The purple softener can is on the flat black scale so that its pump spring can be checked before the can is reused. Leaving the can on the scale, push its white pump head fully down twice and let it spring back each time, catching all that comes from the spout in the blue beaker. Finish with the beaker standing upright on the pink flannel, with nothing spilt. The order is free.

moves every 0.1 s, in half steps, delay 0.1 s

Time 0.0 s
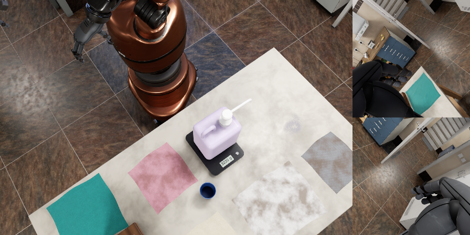C570 R339689398500600501418500442081t513490603i518589604m503590605r489590602e378684474 L427679375500600499582500558081t513510603i518411604m503411605r489410602e486663446

hold
L501502498499498502500
L502508492497494503500
L506520481496488505500
L508532471495482509500
L510544457490474514500
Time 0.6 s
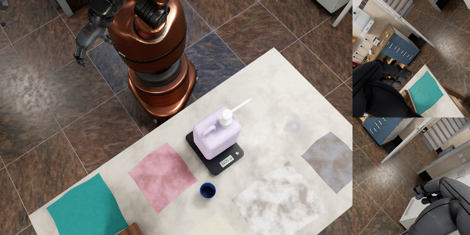C570 R338689398500600501418500442081t513490603i518589604m503590605r489590602e378684474 L428682372497600497578504563081t513510603i518411604m503411605r489410602e486663447

L513558446487466517500
L518568438486462521500
L519570435485458523500
L521572435485456525500
L522574438483456524500
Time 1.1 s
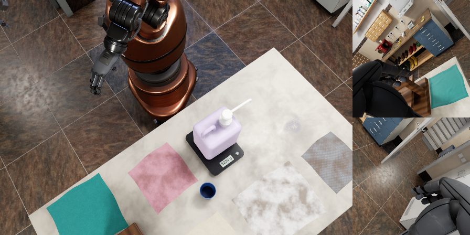C570 R339689398500600501418500442081t513490603i518589604m503590605r489590602e378684474 L432700356482597482549525583081t513510603i518411604m503410605r489410602e487663452

L521570441483458522500
L521560450486462519500
L519554456488466520500
L518554457488468520500
L520554460488466520500e443494459
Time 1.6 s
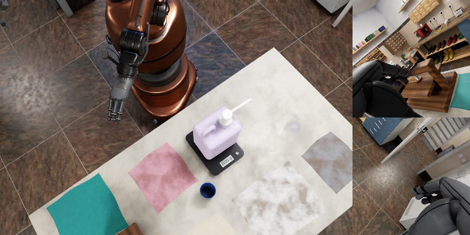C570 R338689398500600501418500442081t513490603i518589604m503590605r489590602e378684474 L437717341474588461510543590081t513510603i518411604m503410605r489410602e476659450

L525556457488464520500
L532562455486460521500
L536566454485456525500
L538566455485454525500
L537566457485454523500
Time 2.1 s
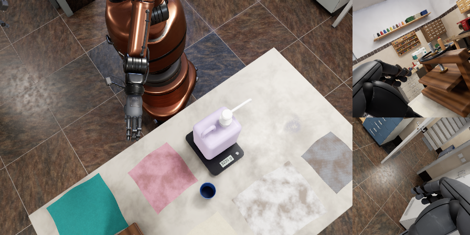C570 R338689398500600501418500442081t513490603i518589604m503590605r489590602e378684474 L445733328475577441468551579081t513510603i518411604m503410605r489410602e469661432

L539566459485454523500
L540564463483456522500
L541566466483456522500
L542566468485456523500
L542564470485456523500
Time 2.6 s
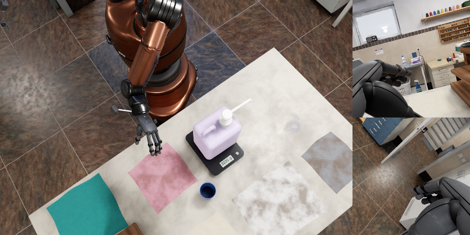C570 R338689398500600501418500442081t513490603i518589604m503590605r489590602e378684474 L456751317490562423428549549081t513510603i518411604m503410605r489410602e478678404

L546564471485456525500e512586430
L547564474483456524500e511586441
L550564477485456523500e504580451
L550564479485456523500e502580457
L552564479485454523500
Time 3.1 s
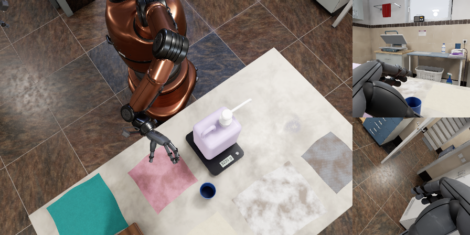C570 R339689398500600501418500442081t513490603i518589604m503590605r489590602e378684474 L470769309512550414406534507081t513510603i518411604m503410605r489410602e481701387

L554564484485456523500
L556564487485456523500
L556562487485458523500
L551556488486462521500
L544548492489466518500
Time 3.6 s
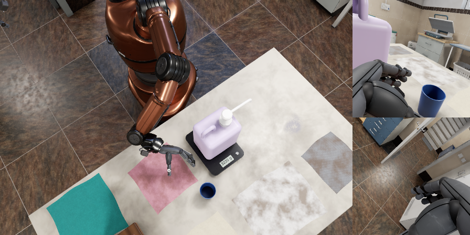C570 R339689398500600501418500442081t513490603i518589604m503590605r489590602e378683474 L486786305537543418407511464081t513510603i518411604m503410605r489410602e481722379

L535536495492474514500
L521522498495484509500
L513512499497492503500
hold
hold
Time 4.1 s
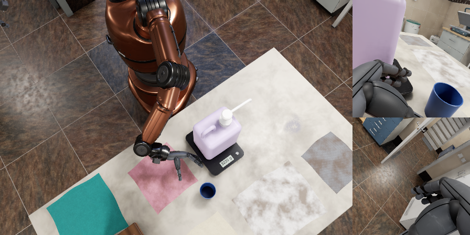C570 R338689398500600501418500442081t513490603i518589604m503590605r489590602e378683474 L493794304548542423415500448081t513510603i518411604m503410605r489410602e480732377

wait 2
L507502496t500496501i500504501m500505500r500505500
L515506492t500495501i500503501m500502500
L525514486t500482504i500510503m500506501
L535520481t500499500i500502500m500502500
L541524474500502500500
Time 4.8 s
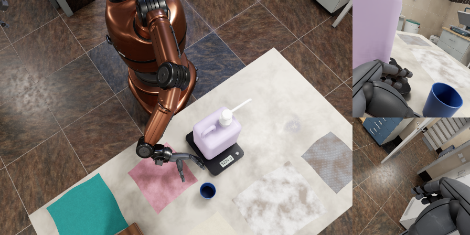C570 R338689398500600501418500442081t513490603i518589604m503590605r489590602e378683474 L496795302547542423415500448077t513504605i518415606m503414605r490415602e480734377

L542524470500504500500e510534503
L539524465500510500500
L534524462500516500500
L527520462500518500500
L524518465500518500500
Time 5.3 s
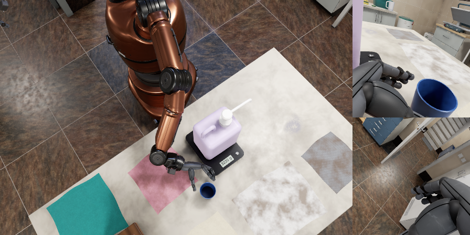C570 R339689398500600501418500442081t513490603i518589604m503590605r489590602e378684473 L506802292542542420411500454076t513506604i518419607m503415605r490415602e482743377

L517514476500514500500
L511506484500508500500
L506502493
hold
hold
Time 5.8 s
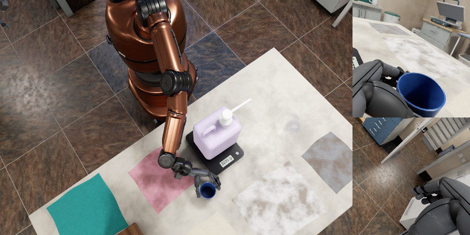C570 R339689398500600501418500442081t513490603i518589604m503590605r489590602e378684473 L510806286533543416407500464076t513506604i518419607m503415605r490415602e482747378

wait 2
Lt500494501i500498499m500505500r500505500
Li500498499
Lt500494500m500505500r500505500
Lm500505500r500505500
Lt500497499i500497498m500505500r500505500
Lt500496500i500492498m500505500r500505500
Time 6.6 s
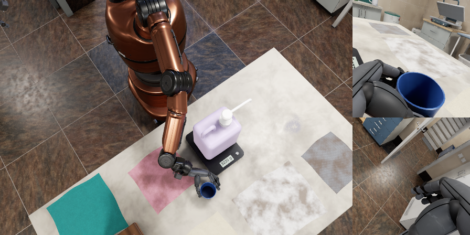C570 R338689398500600501418500442081t513490603i518589604m503590605r489590602e378684473 L510806286533543416407500463066t513500605i517421607m503421605r490421602e482747378

Lt500495500m500505500r500505500
Lt500494500m500505500r500505500
Lt500495500m500505500r500505500
Lt500498500i500501500m500501500r500498500
Lt500494500i500503501m500501500
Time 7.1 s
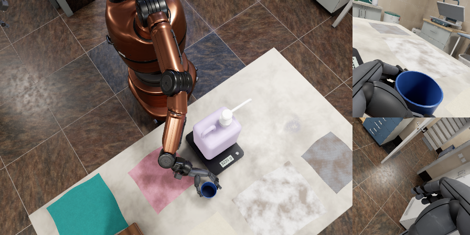C570 R339689398500600501418500442081t513490603i518589604m503590605r489590602e378684473 L510806286533543416407500463062t513495604i517413605m504427605r490428602e482747378

Lt500489500i500506502m500503500
L499496502t500489500m500504499r500499500
L498488501t500490500i500505501m500507499r500502500
L490476505m500508499r500502500
L480464513t499491499
